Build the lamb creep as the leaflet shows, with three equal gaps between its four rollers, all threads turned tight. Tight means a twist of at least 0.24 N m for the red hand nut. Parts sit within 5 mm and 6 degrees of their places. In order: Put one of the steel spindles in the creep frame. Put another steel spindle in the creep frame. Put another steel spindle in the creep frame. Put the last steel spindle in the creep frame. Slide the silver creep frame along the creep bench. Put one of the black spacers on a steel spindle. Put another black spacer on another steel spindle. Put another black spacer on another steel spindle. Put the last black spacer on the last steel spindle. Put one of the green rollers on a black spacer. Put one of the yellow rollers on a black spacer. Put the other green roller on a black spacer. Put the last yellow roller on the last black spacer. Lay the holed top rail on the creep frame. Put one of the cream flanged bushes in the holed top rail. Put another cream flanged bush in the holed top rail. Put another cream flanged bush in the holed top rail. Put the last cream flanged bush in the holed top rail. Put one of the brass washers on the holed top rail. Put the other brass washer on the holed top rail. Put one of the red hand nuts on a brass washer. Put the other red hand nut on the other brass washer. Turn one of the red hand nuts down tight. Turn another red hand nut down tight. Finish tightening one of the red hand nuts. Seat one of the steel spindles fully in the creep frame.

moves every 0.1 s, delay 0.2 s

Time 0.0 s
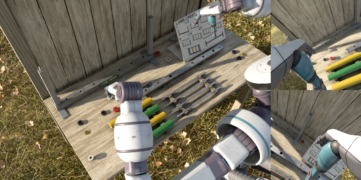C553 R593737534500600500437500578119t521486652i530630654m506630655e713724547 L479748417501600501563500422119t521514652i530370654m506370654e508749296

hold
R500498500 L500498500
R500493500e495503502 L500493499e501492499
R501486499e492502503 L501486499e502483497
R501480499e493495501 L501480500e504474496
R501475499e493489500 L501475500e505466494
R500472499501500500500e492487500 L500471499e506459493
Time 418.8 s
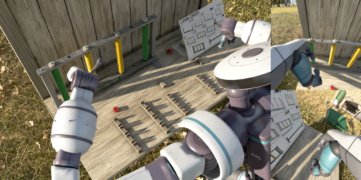C553 R647798559489599503584508554022t524529633i525588635m509554593e726730479 L443723432524588541586500450022t524472634i525413635m509446593e447705284

R558531500498520495500
R558531501498519495500
R557531501498519495500
R549529505499517496500
R535527511499512497500
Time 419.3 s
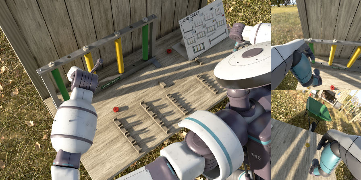C553 R680816560498600502598501518022t524529633i525588635m509554593e730725476 L443723432524588541586500450022t524472634i525413635m509446593e447705284

R519522514499507498500
R507516514
R500508510
R499503504e497505502
Re499499502
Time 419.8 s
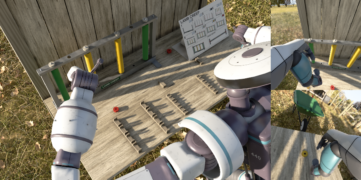C553 R688824566500600500600500509022t524529633i525588635m509554593e727734477 L443723432524588541586500450022t524472634i525413635m509446593e447705284

hold
R499500500
hold
hold
R500505507
R500511514
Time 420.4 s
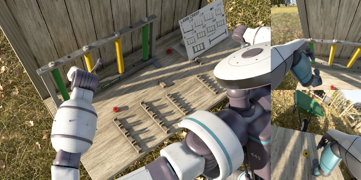C553 R688824566500600501600499509022t524529633i525588635m509554593e727734477 L443723432524588541586500450022t524472634i525413635m509446593e447705284

R499517517
R499517517
R499515511
R499511506
R500506501
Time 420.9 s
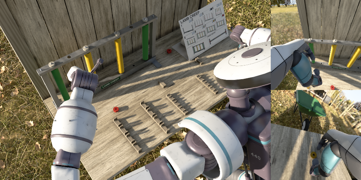C553 R687832574500600500600500509022t524529633i525588635m509554593e721744479 L443723432524588541586500450022t524472634i525413635m509446593e447705284

R500502500
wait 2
Rt500503500i500497500
Rt500505500i501495500
hold
R500501500i501495500
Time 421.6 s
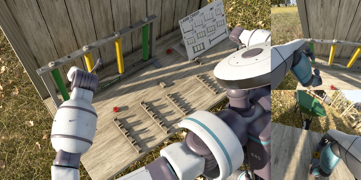C553 R687833574501600501600499509020t524530633i525586635m509554593e720745479 L443723432524588541586500450022t524472634i525413635m509446593e447705284

Ri500496500
Rt500501500i500496501
Rt500502500i500496501
Rt500503500i500496501
Rt500504500i501495500
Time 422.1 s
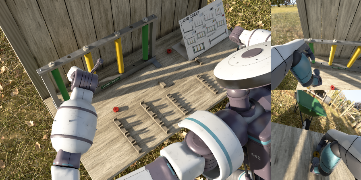C553 R687833574501600501600499509011t524535633i526579635m509554593e720745479 L443723432524588541586500450022t524472634i525413635m509446593e447705284

Ri501495500
Rt500501500i500498500
Rt500501499i500498499m500500499
Rt501503498i501496498m500500496
Rt501505497i501495497
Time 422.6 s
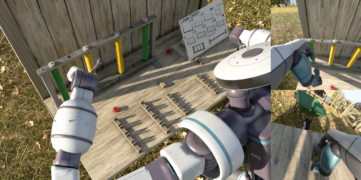C553 R687833574501600501600499509008t524537634i526575635m509554593e720745479 L443723432524588541586500450022t524472634i525413635m509446593e447705284

Rm500500496
Rt501507498i501493498m500500496
Rm500500496
Rm500500496
Rm500500496
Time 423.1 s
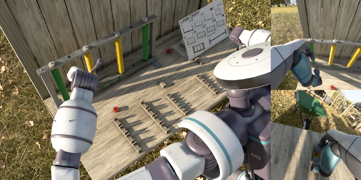C553 R687833574500600501600499509008t524536633i527575635m509555586e720745479 L443723432524588541586500450022t524472634i525413635m509446593e447705284

R499494500
R499482500i501494497m500500496
R491466502500498500500
R478453504500494500500
R463451506500489500500m500501498
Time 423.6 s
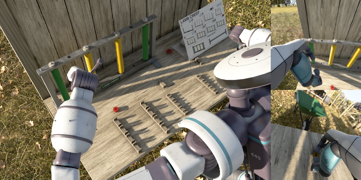C553 R686826574500600501599499510008t524536634i527575636m509555580e722742479 L443723432524588541586500450022t524472634i525413635m509446593e447705284

R452458508500486500500
R444468509499484500500
R441471511499483500500e477510517
R440472511500482500500
R440471510500482500500
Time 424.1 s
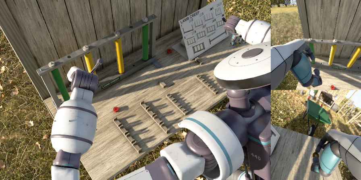C553 R661805578501600501594499534008t524536634i527575636m509556579e715743485 L443723432524588541586500450022t524472634i525413635m509446593e447705284

R441471508500483500500
R441470509500483501500
R441471508500482501500
R441471507500482500500e469502519
R442470505500482500500e469499518
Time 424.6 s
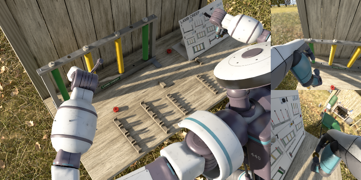C553 R631789582500600501579499562008t524536634i527575636m509556579e700747494 L443723432524588541586500450022t524472634i525413635m509446593e447705284

R442468504500482501500e469498517
R442468502500481501500e469497516
R442468500500481501500e468496516
R442467499501481501500e469495515
R443467497500480501500e468494515
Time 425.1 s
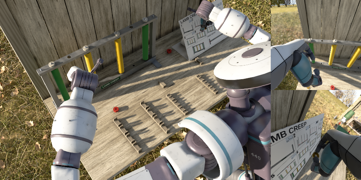C553 R603774583501600500557499582008t524536634i527575636m509556579e683746503 L443723432524588541586500450022t524472634i525413635m509446593e447705284

R444466495500480500500e468492514
R445465493500480501500e468490513
R445465490500480501500e468489512
R445465488500479501500e467489511
R445465487500479501500e467487510
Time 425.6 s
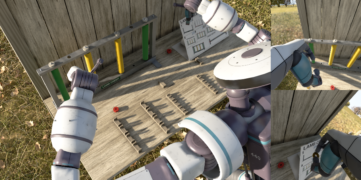C553 R571755580500600501521499598008t524536634i527575636m509556579e665742511 L443723432524588541586500450022t524472634i525413635m509446593e447705284

R446465486500479501500
R447464486500479501500
R447464486500479501500
R451468487500481501500
R458476489500484500500e472486504
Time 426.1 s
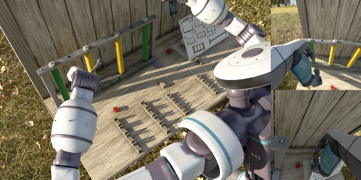C553 R546738573500600501487499599008t524536634i527575636m509556579e646734515 L443723432524588541586500450022t524472634i525413635m509446593e447705284

R471489492500488501500
R485503496500494501500
R496510499
R500507501
hold
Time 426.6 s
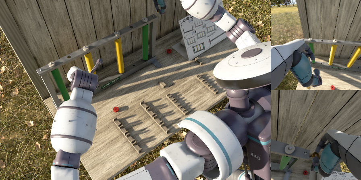C553 R529732568500600501466499594008t524536634i527575636m509556579e637731516 L443723432524588541586500450022t524472634i525413635m509446593e447705284

hold
R500500499
hold
hold
R498501500
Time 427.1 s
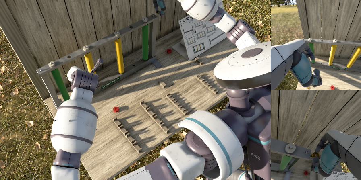C553 R530732568499600501466499594008t524536634i527575636m509556579e638732516 L443723432524588541586500450022t524472634i525413635m509446593e447705284

R496501499
R494501498
R494501498
R494501499
R495501499
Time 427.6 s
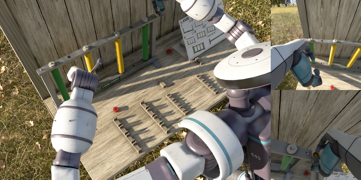C553 R527733568499600501466499594008t524536634i527575636m509556579e636732516 L443723432524588541586500450022t524472634i525413635m509446593e447705284

R495501499
R495501499
R495501499
R495501499
R494501499
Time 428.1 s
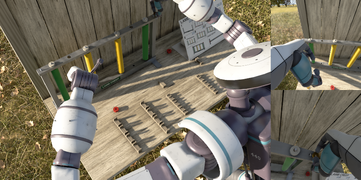C553 R525733567499600501466499594008t524536634i527575636m509556579e634732516 L443723432524588541586500450022t524472634i525413635m509446593e447705284

R494500498
R494500498
R495501499
R497502500
R500502500
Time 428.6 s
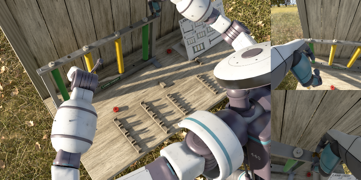C553 R522733567499600501466499594008t524536634i527575636m509556579e631732515 L443723432524588541586500450022t524472634i525413635m509446593e447705284

R501503500
R500503500
hold
R500502500
R500502500
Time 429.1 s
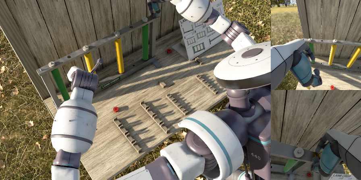C553 R522735567499600501466499594008t524536634i527575636m509556579e631733515 L443723432524588541586500450022t524472634i525413635m509446593e447705284

R500503500
R500503500
R500504500
R500504500
R500505499
